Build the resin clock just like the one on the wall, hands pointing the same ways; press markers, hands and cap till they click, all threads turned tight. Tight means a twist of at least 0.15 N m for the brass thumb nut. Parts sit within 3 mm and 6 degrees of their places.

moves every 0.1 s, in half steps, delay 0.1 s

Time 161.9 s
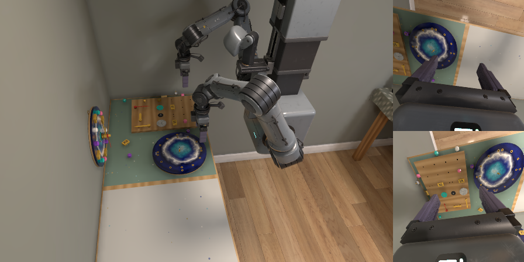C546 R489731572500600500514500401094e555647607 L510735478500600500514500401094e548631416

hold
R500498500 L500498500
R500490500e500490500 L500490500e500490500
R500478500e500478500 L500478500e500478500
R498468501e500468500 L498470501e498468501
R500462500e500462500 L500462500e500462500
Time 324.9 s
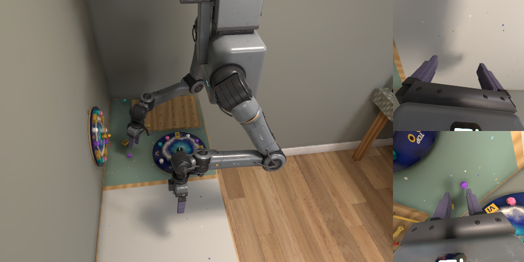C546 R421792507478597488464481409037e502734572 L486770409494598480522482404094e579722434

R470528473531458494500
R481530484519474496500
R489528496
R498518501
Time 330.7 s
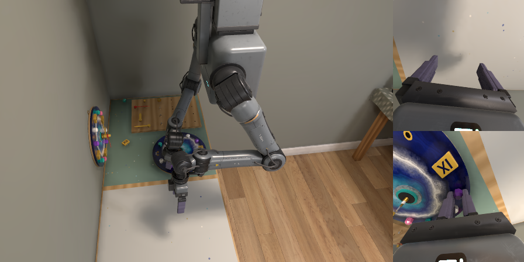C546 R471803483483598505471500404021e499734566 L486770409494598481522482404094e579722434

hold
hold
hold
R501510502
R502516503e488498494
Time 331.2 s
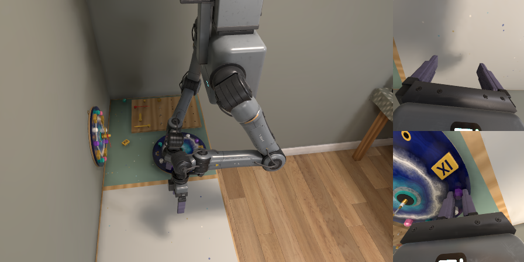C546 R471804483483598505471500404021e499734566 L486770409494598481522482404094e579722434

R502522503e486498495
R502524503
hold
hold
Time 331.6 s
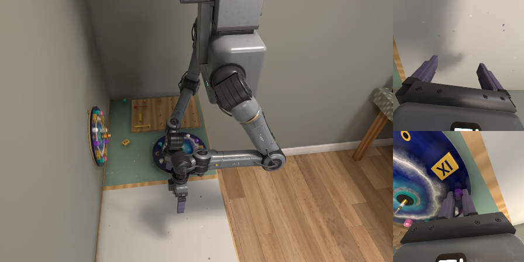C546 R471804483483598505471500404021e498734566 L486770409494598481522482404094e579722434

R501512502
R501502502
R501500502
hold
hold
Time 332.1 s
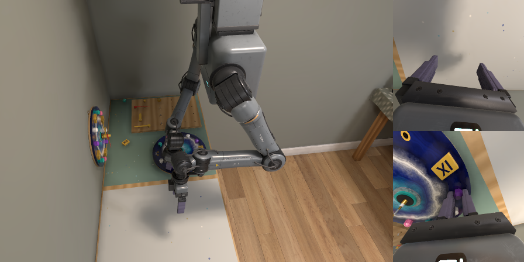C546 R471804483483598505471500404021e498734566 L486770409494598481522482404094e579723434

hold
R500500500502500499516
hold
hold
hold
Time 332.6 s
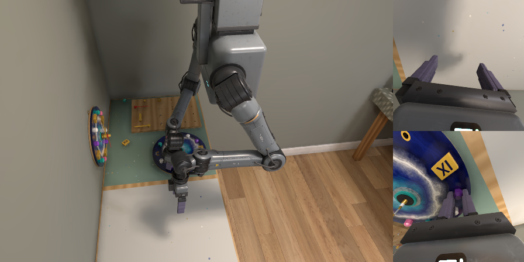C546 R471804483483598505471500404023e498734566 L486770409494598481522482404094e579722434

hold
hold
hold
hold
R500484500
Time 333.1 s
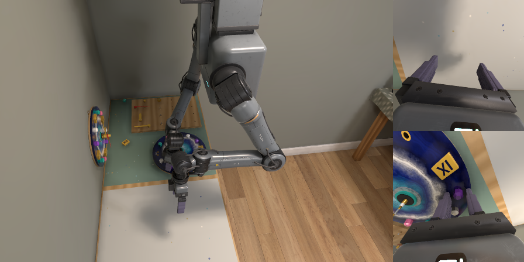C546 R471804483484599505471500404037e498734566 L486770409494598481522482404094e579722434

R495468504500500500516
R470456520502504503500
R440452543505510506500
R414464559504514509500
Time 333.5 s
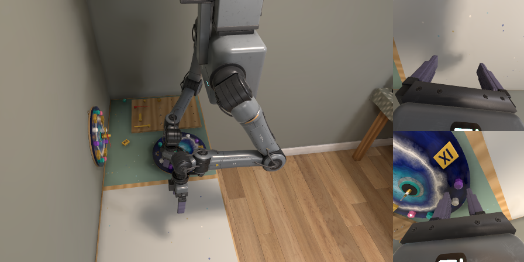C546 R467797486482598507469501405046e500734567 L487770409494598481522482404094e579722434

R403482567506516511500
R397492569507518512500
R396496568507518512500
R397500569506518511500
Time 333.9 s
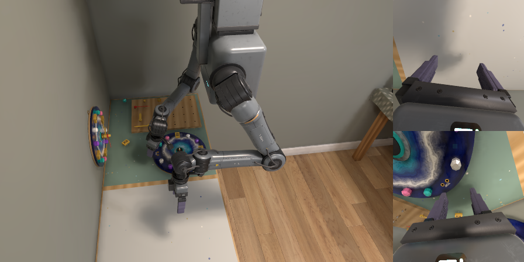C546 R446793500476596513457502410053e497733573 L486770409494598481522482404094e579722434

R397502569506516511500
R398504571507516512500
R399508568505516514500
R405516563504514512500
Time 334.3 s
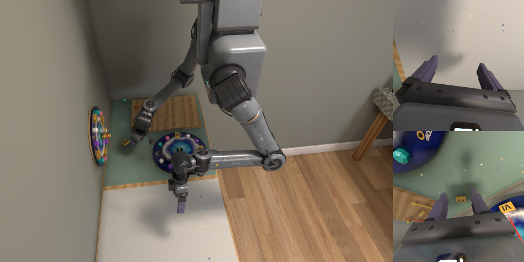C546 R423793516470593521446501416053e488730578 L486770409494598481522482404094e579722434

R419524555504512509500
R448528537
R474524519500502503500e477488502
R493516508
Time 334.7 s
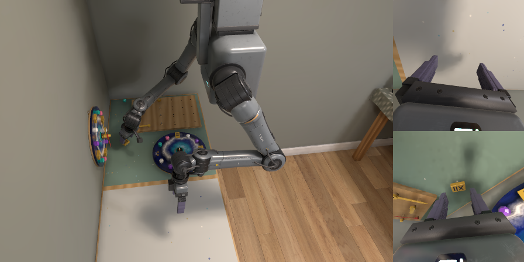C546 R408799526467591526440500420053e479726581 L486770409494598481522482404094e579722434

R497504502
hold
hold
hold
hold
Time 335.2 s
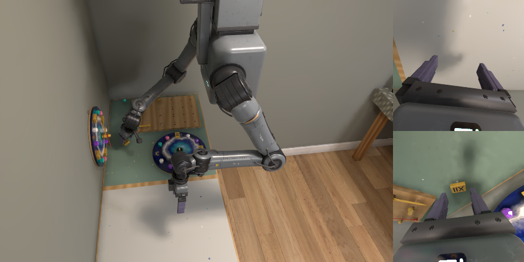C546 R407800526466591525440500420053e477725581 L486770409494598481522482404094e579722434

hold
R502500499
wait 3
R494516502
R490530503502500499500
R489528506
